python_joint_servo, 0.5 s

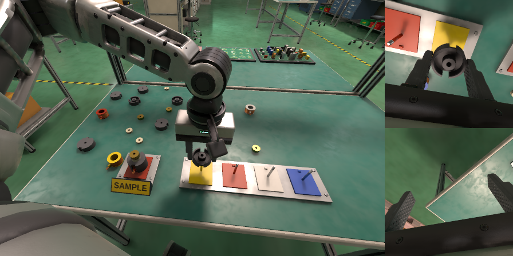R joints 41 107 -6 114 -61 115 -145, 250 -420 281, 0 1 -100, 20 98 1, 110. L joints 115 34 -113 125 102 -72 103, 331 103 85, 0 1 -100, -32 95 0, 48. Torso joints 325. Base. Head 24 45. Camera 115 33 401, 65 29 -70, 41 -91 0
right.servo_j([0.716, 1.875, -0.111, 1.990, -1.057, 2.012, -2.531])
right.gripper.move(0.110)
left.servo_j([2.004, 0.595, -1.972, 2.182, 1.788, -1.258, 1.803])
left.gripper.move(0.048)
torso.move(0.325)
base.move(0.000, 0.000, 0.000)
head.move(0.417, 0.779)

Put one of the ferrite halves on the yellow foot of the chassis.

left.servo_j([1.984, 0.587, -1.984, 2.177, 1.762, -1.244, 1.809])
left.gripper.move(0.044)
head.move(0.415, 0.778)
